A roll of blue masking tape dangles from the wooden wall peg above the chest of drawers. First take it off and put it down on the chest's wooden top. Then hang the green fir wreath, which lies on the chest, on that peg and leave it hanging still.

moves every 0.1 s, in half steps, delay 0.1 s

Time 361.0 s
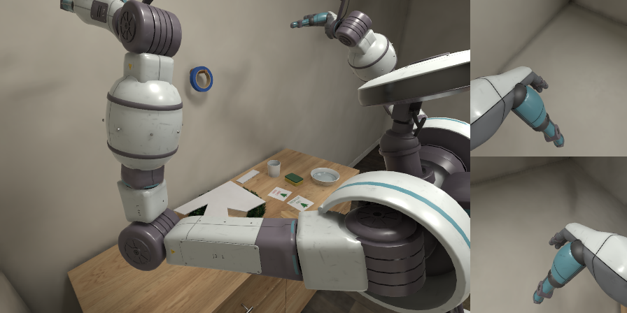C527 R568495532417499556555488583119t521486652i530630654m506630655e674577513 L427484419479503598592535519119t521513652i530370654m506370654e445605357

hold
R494504498502500499500t500503501i500497501m500496500 L499506502t500497501i500503501m500504500
R488510499505498497500t500507501i500493501m500493500 L501516504498502501500t500493501i500507501m500507500
R474518497507496496500t500510501i500490501m500490500 L499534510495504505500t500490501i500510501m500510500
R462528496512494495500t500511500i500490500m500489500 L498550514492506508500t500489500i500510500m500511500
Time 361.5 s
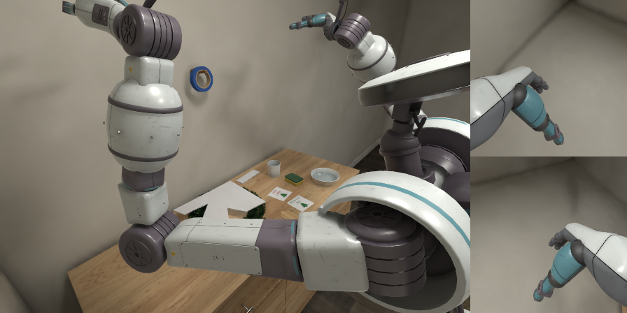C527 R567496531416499555554485583112t521492653i530624655m506625654e674578513 L427486419479504598592536518112t522508653i530376655m506375654e445607357

R447540498516492496500t500510500i500490500m500489500 L495568517489506510500t500490500i500510500m500511500
R436550499516492496500t500510500i500490500m500489500 L496584524487508511500t500490500i500510500m500511500
R426560505513494499500t500510500i500490500m500489500e481530507 L497596528484510512500t500490500i500510500m500511500
R423566510511496505500t500511500i500490500m500489500e473534509 L499602529482510514500t500489500i500510500m500511500
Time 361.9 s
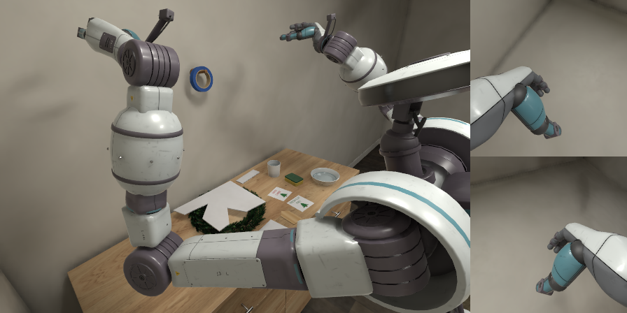C527 R552507531413496550549474583082t522506653i530609655m506609654e672585514 L427505424484513598589546508082t522494653i530391655m506391654e447624349

R422570514508498508500t500512500i500489500m500489500e461540512 L499604529484510514500t500488500i500511500m500511500
R421570518506498510500t500511500i500489500m500489500e449544513 L499606529484510514500t500489500i500511500m500511500
R418566521506498508500t500510500i500489500m500489500e447542513 L499606529485510517500t500490500i500511500m500511500
R417562523509498506500t500509500i500495500m500495500e446540510 L501604529487508517500t500491500i500505500m500505500
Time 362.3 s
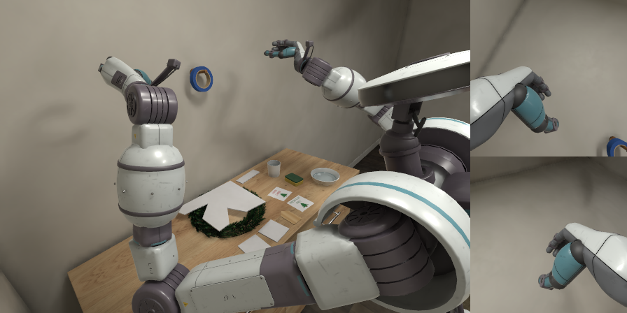C527 R537520534413489548549473583058t522518653i530597655m506597655e665591516 L427526430488522597584555497058t522482653i530403655m506403655e451637341

R414560519512498501500t500507500i500495500m500495500e446540508 L502606530487508517500t500493500i500505500m500505500
R414554512515498498500t500502500i500496500m500496500e442538507 L503604528487508517500t500498500i500504500m500503500
R415552502515500498500t500498500i500498500m500499500e436536506 L501604527489508518500t500502500i500502500m500501500
R413556491515504500500t500505499i500495499m500498499e424538505 L501608529489506518500t500495499i500505499m500502499
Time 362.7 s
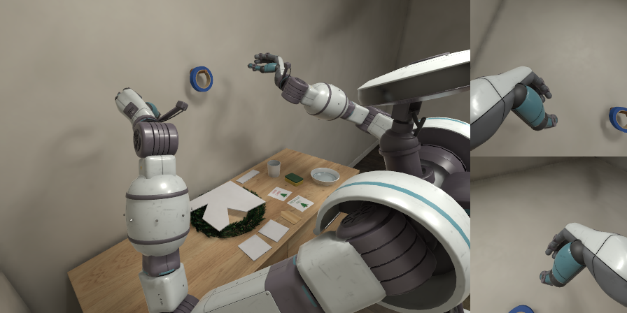C527 R519532537413484546549465580044t522525653i530590655m506590655e653599518 L428549436490530595575565487045t522475653i530410655m506410654e458652330

R414550479514508504500t500501500i500499500m500499500e413538502 L501604527489506518500t500499500i500501500m500501500
R418550474512512507500t500503500i500497500e402540496 L501606527487508517500t500497500i500503500
R429544471510514509500t500499500i500502500e405538493 L502606530487508517500t500501500i500498500
R444538470506512508500i500501500e416532490 L502606530487508517500i500499500
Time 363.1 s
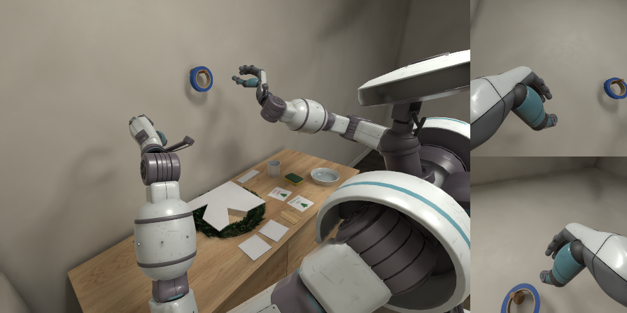C527 R499544532417475551556459572041t522527653i530588655m506589654e629610518 L428575443490538592563574476041t522473653i530412655m506411654e467664316

R461526477504510507500e436522491 L502604530486508515500
R473516485503508505500e456514493 L503602528486508515500e512502447
R486510492501504502500e474508495 L503604528485508517500
R495504497e492504498 L503604528485508517500
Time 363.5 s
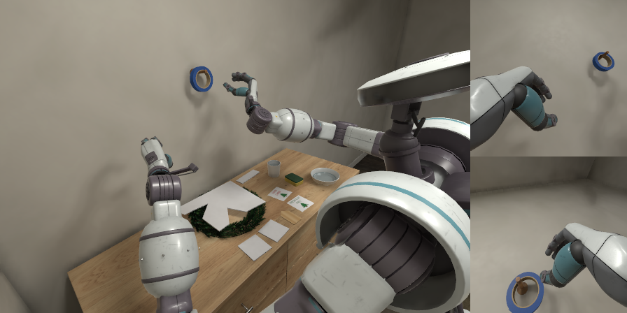C527 R493548528421471555562459567042t521526653i530589655m506589654e620613516 L428595448489546588554578466042t522474653i530411655m506411654e470666308

Re498502499 L502606530485508517500
L502602532485508517500
L501606529486508515500
L501604529486508515500
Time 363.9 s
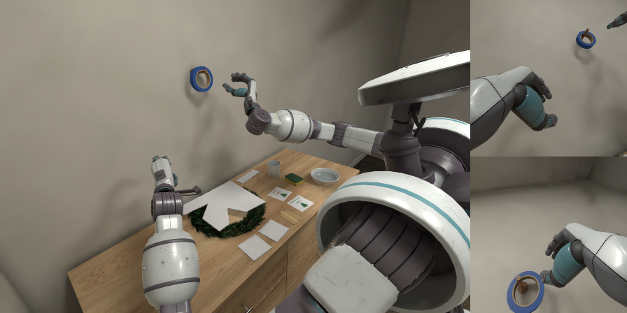C527 R493548528421471555562459567042t521526653i530589655m506589654e618614516 L429619455488554583541579455042t522474653i530411655m506411654e471665300

L502606530485508517500
L502604530485508517500
L503602528486508515500
L501598527486506515500
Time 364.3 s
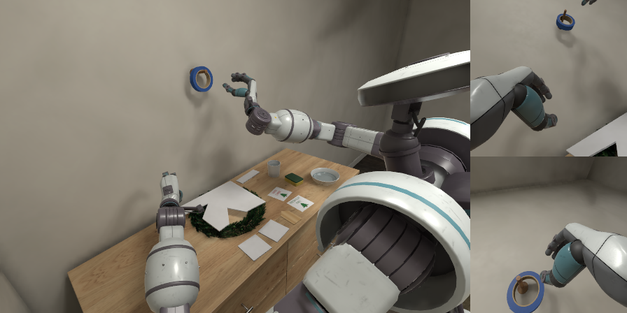C527 R493548528421471555562459567042t521526653i530589655m506589654e619614516 L429642461485561578528578445042t522474653i530411655m506411654e469662298

L502588525486506513500
L503572521489506511500
L501552513492504508500
L502536509495502505500
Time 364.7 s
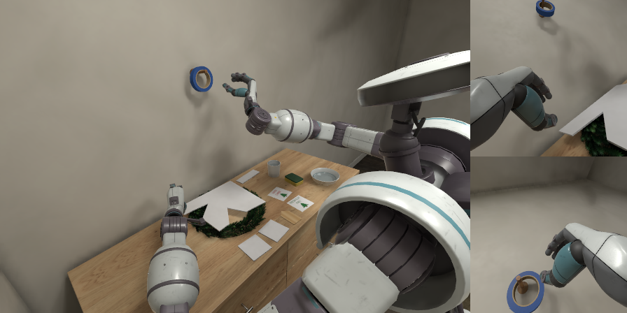C527 R493548528421471555562459567042t521526653i530589655m506589654e618614516 L429660466482566573518575437042t522474653i530411655m506411654e467660299

L501518504
hold
hold
R498500501 L499502502
R485496510 L498516506
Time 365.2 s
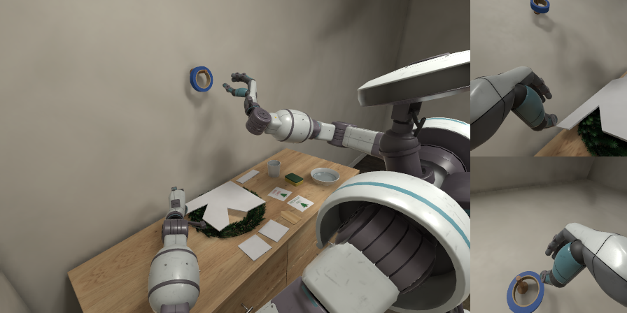C527 R493548528421471555562459567042t521526653i530589655m506589654e619614516 L429664467482567572517574435042t522474653i530411655m506411654e467660300

R470492521e476492498 L495534511
R449486534e462486496 L491554518500502500500
R437482543e450484493 L487570524
R432478544e446482492 L488574530
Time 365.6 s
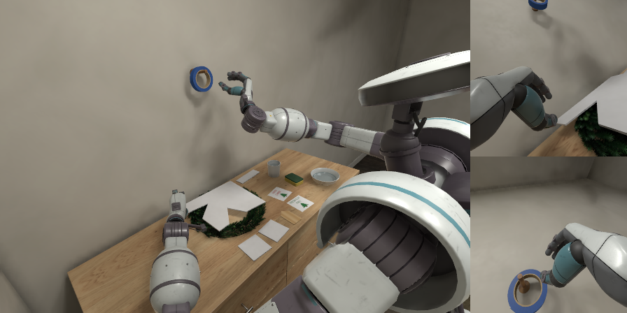C527 R487546532421471555562459567042t521526653i530589655m506589654e614612515 L429671469482567572516574435042t522474653i530411655m506411654e467661302

R439478544e448482492 L488568536
R446478539e453482491 L489554543
R454482533e459482491 L488540546
R467486522e470486494 L489522549
